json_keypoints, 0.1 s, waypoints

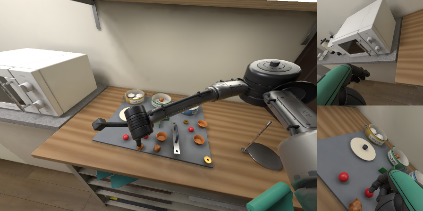R 438 -85 80, 0 -1 -100, 95 -31 0, 29, tips 14 17 125, 15 77 125, 7 43 74, -10 40 66, -21 39 59. L 418 332 313, 0 0 -100, -98 -17 0, 96, tips 15 12 123, 21 -106 124, 4 -106 125, -13 -107 122, -28 -104 102. Base. Camera 151 -33 459, 74 -32 -59, -36 -93 6
{"right": {"points": [438.1, -84.6, 199.6, 415.3, -78.0, 79.5, 461.4, -93.0, 79.7], "thumb": [14.4, 16.7, 124.9], "index": [14.7, 77.4, 125.5], "middle": [6.6, 43.1, 74.0], "ring": [-9.9, 40.3, 65.9], "little": [-21.1, 39.1, 59.5]}, "left": {"points": [418.1, 331.7, 433.0, 361.0, 321.9, 313.0, 475.3, 342.1, 313.0], "thumb": [15.1, 12.0, 123.1], "index": [21.1, -105.7, 124.2], "middle": [4.0, -106.2, 125.3], "ring": [-12.5, -106.9, 121.6], "little": [-28.1, -104.5, 102.2]}, "base": [0.0, 0.0, 0.000]}

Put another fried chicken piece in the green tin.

{"right": {"points": [437.4, -83.2, 184.2, 415.3, -75.7, 64.0, 461.7, -90.4, 64.5], "thumb": [14.5, 16.5, 124.9], "index": [14.7, 76.5, 125.5], "middle": [6.6, 43.2, 73.8], "ring": [-9.9, 40.6, 65.3], "little": [-20.8, 39.0, 59.5]}, "left": {"points": [417.8, 330.8, 433.1, 360.9, 321.3, 313.0, 475.2, 340.7, 313.3]}, "base": [-0.3, -0.7, 0.000]}
